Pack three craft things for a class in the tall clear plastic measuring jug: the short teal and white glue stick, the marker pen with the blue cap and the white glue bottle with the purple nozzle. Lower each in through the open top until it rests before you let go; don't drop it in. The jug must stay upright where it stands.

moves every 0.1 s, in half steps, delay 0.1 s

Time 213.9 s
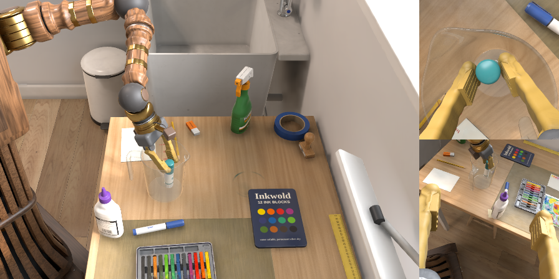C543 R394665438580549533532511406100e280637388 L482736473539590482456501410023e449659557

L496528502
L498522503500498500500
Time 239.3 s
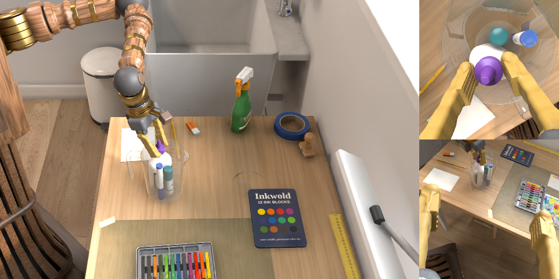C543 R394665438580549533532511406100e280638388 L475728481531594488464500407028e448662565

L498500503500500500512
hold
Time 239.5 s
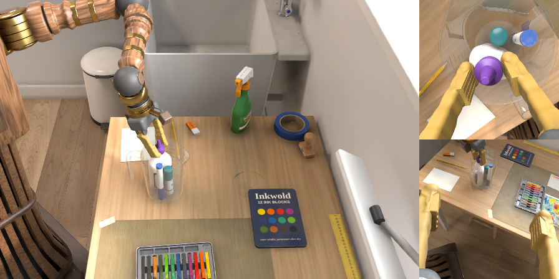C543 R394665438580549533532511406100e280638388 L475728481531594488464500407028e448662565

hold
L498500503
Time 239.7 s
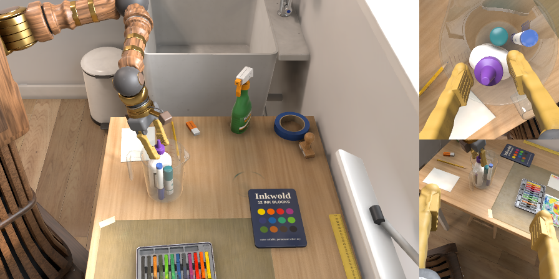C543 R394665438580549533532511406100e280638388 L475728481531594488464500407040e448662565

L498498503
L494486505
L488470506
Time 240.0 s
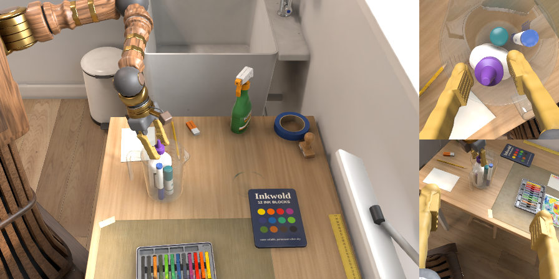C543 R394665438580549533532511406100e280638388 L475728481531594488464500407040e448662565

L480446508
L472428512500500500512
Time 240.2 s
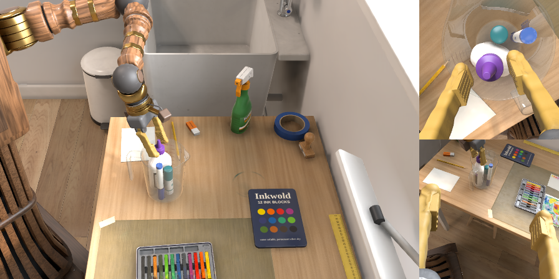C543 R394665438580549533532511406100e280638388 L474725482531594488464500407040e448662565

L461416522
L451410532502500501520
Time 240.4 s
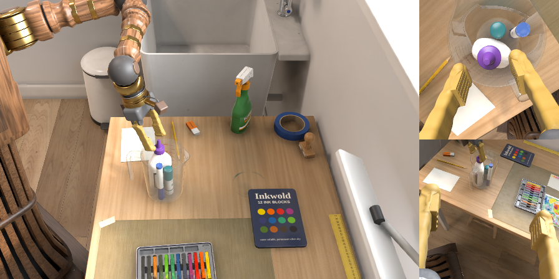C543 R394665438580549533532511406100e280638388 L472719483531594488464500407051e447660567

L445414537
L444422539502500501508
